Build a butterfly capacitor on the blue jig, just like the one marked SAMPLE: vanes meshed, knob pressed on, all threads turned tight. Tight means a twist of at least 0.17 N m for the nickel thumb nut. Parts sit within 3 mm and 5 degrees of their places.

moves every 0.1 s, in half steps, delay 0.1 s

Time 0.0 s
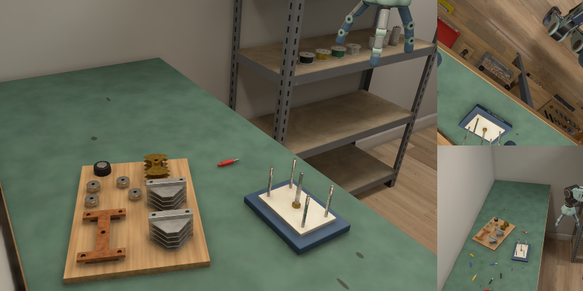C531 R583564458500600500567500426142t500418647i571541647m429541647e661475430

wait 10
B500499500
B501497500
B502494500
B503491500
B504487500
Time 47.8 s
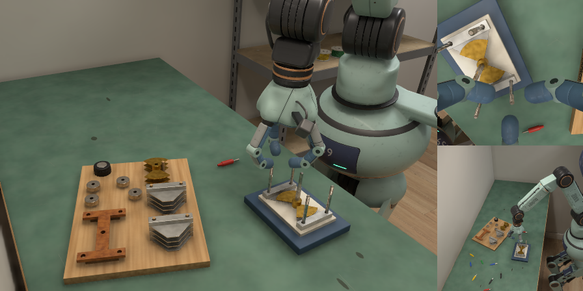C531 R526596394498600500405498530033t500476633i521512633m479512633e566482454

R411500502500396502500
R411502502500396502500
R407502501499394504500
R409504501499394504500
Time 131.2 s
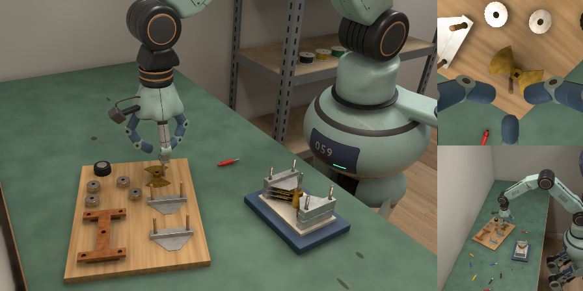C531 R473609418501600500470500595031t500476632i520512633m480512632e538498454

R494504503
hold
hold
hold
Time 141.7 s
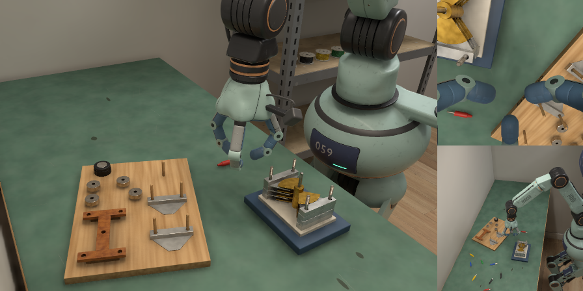C531 R509596396498600498407497464032t500476633i521512633m479512632e558486452

R411518501498396502500
R413534502499394504500
R427550502499396504500
R443558501498404502500
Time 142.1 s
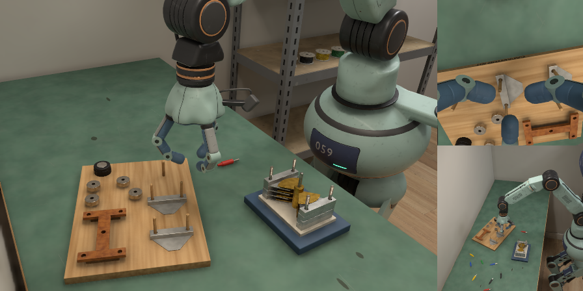C531 R490600397499600496461496408032t500476633i521512633m479512632e547494449

R461546499500428502500
R476530501500452502500
R490514500498478502500
hold
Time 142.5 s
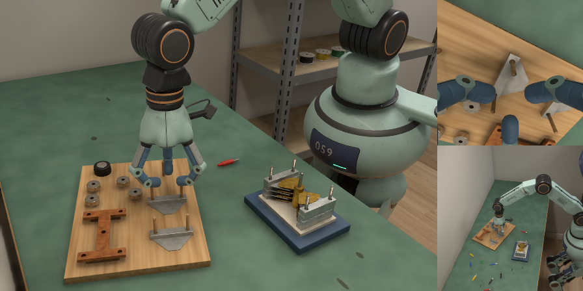C531 R480610397501600496516496401032t500476633i521512633m479512632e539502445

R500500500500500500500
hold
hold
R500510500
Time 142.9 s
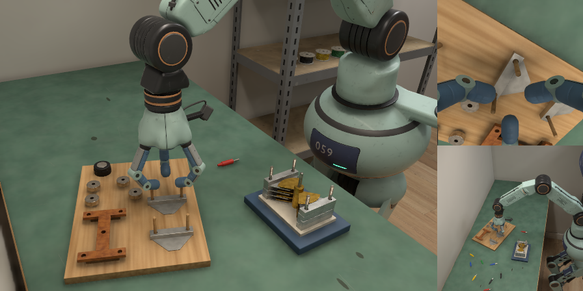C531 R480611397501600496519495402032t500476633i521512633m479512632e538503445

R500522500
R498538500
R498548500
R500544500
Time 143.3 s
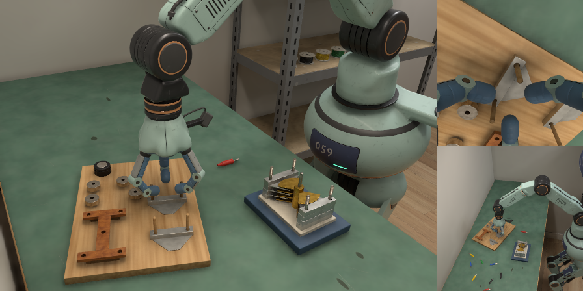C531 R480616397501600496519495402032t500476633i521512633m479512632e537505444

R502528500
R502514500
hold
hold
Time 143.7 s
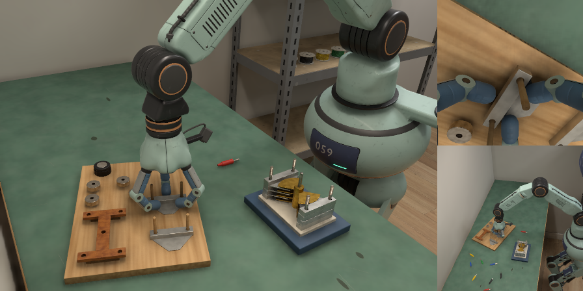C531 R480622397501600496518495402032t500476633i521512633m479512632e535508443

R500500500t500505500i495498500m504498500
hold
R498502500i495497500m504498500
Rt500503500i496497500m504498500
Rt500503500i496497500m504498500
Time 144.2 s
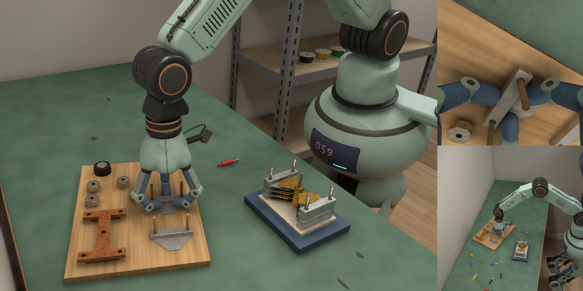C531 R480622397501600495518495402024t500480633i517510633m482510632e535508443

Rt500501500i498499500m504497500
Rt500498500i501500500m504497500
Rm504497500
Rt500501500i500499500m500499500
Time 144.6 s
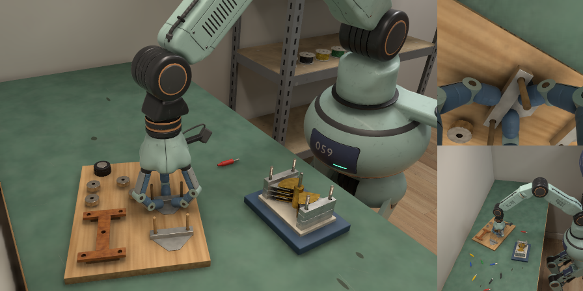C531 R480622397501600495518495402019t500481633i514509633m486508633e535508443

Rt500504498i496498498m502499498
Rt500506497i493496496m504497496
hold
R500496500i496497498m504496497
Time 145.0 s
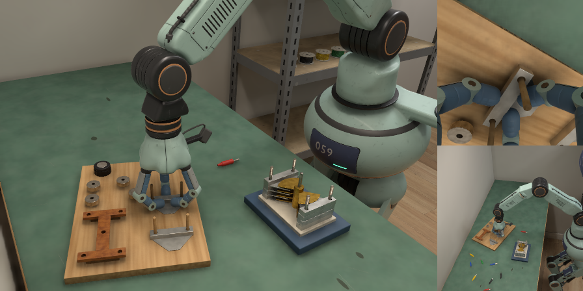C531 R480623397501600496518495402016t500481633i513508632m488508632e535508443

R500482500t500505498i498497499m503496498
R500462500i499497499
R502438500
R506420501500498500500
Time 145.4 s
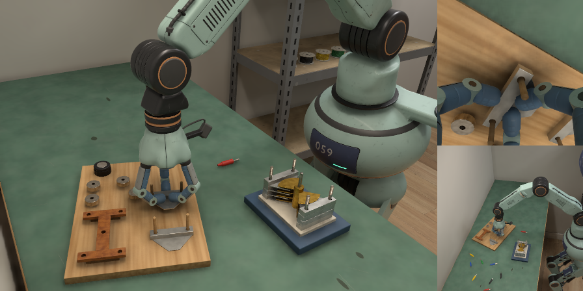C531 R480619397501600495518495402014t500482633i510508631m490508631e536506444

R525414501500496500500
R550420505502492500500
R583442511502486500500
R608468514500480498500t500505497i500497499m501496498
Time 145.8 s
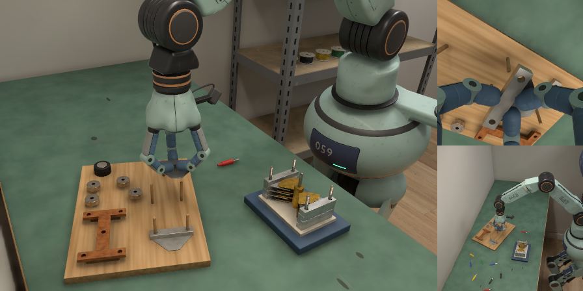C531 R485601397501600496522496402013t500482633i511508631m490508631e544496448

R625486515500474498500
R629496516502470500500
R630500518502472500500
R617502517502478498500
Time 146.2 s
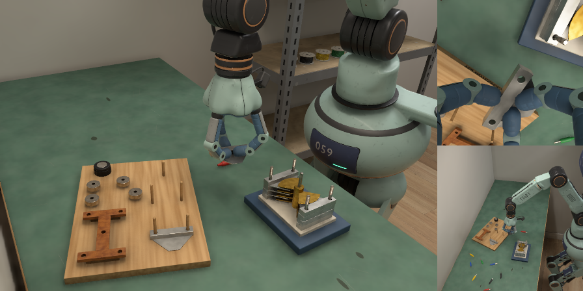C531 R511596400501600496539496408013t500482633i511508631m490508631e559484455

R592508513502482498500
R565516508502488498500
R535522504500494498500
R511522502i501496500m500495499
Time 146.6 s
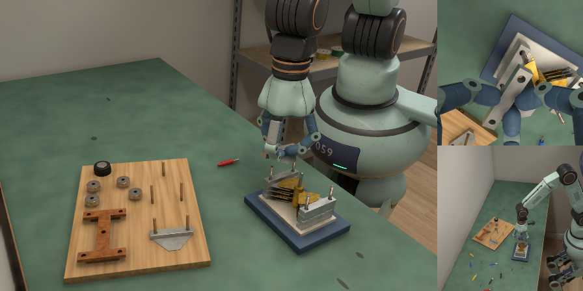C531 R532598403501600497551497414013t500482633i511508631m490508631e568479460

R502514500
hold
R500500500
hold
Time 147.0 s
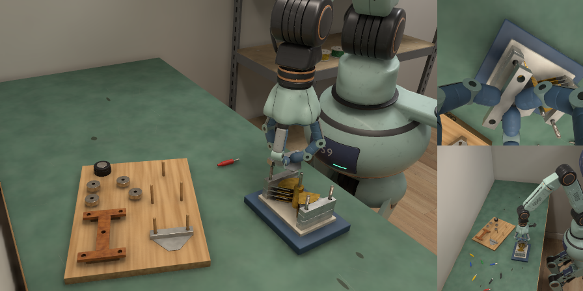C531 R533601403502600497552496415014t500481633i511507632m490507631e567480459

R498500500500500498500
R498500498500500492500
R498502498500500488500
R498504498
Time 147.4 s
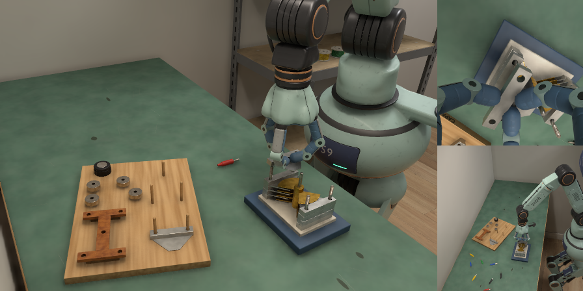C531 R533601403506600497552494415014t500481633i511507632m490507631e567480458

R500504500
R500506500
R500510500
R500512500
